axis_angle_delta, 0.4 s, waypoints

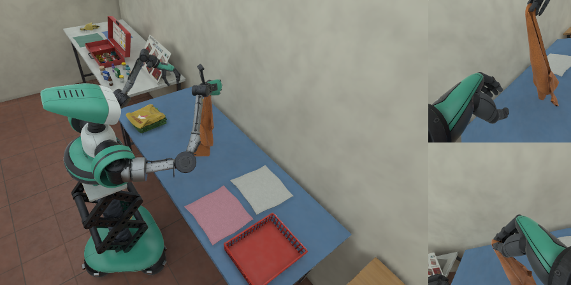R 620 -34 601, 25 83 -50, 96 -28 0, 0, tips 14 38 125, 22 50 126, 5 48 126, -12 47 121, -27 49 110. L 538 235 479, 17 -24 -96, -91 33 -24, 41, tips 15 -20 125, 21 -75 125, 4 -75 126, -13 -76 122, -27 -78 109. Base. Camera -109 -1048 1395, 44 56 -70, 83 -56 7

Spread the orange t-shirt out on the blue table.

right position: -0.1 0.1 0.3; rotation: 0.00 0.00 -1.00 6.3; thumb: 0.6 4.2 -2.4; index: -0.3 -2.4 -1.2; middle: 0.0 -1.2 -0.7; ring: 0.0 0.0 0.0; little: 0.0 0.0 0.0
left position: -0.4 -0.5 -1.9; rotation: -0.92 0.37 0.15 9.3; gripper: 4.1; thumb: 0.0 0.2 0.0; index: 0.0 0.0 0.0; middle: 0.0 0.0 0.0; ring: 0.0 0.0 0.0; little: 0.0 0.0 0.0
base: 0.0 0.0 0.0
